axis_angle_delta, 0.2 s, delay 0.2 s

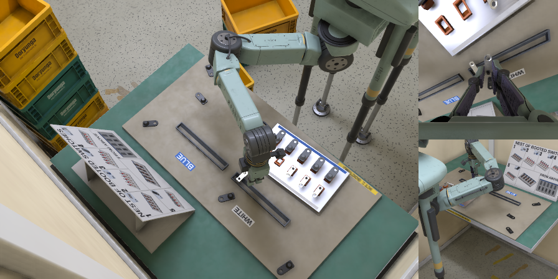R 702 67 96, 5 -3 -100, 51 86 0, 14. Base. Camera 1084 375 1376, -27 -35 -90, -68 73 -8

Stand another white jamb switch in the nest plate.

position: -1.3 0.1 0.4; rotation: 0.01 0.02 -1.00 17.1; gripper: 0.8
base: 0.0 0.0 0.0
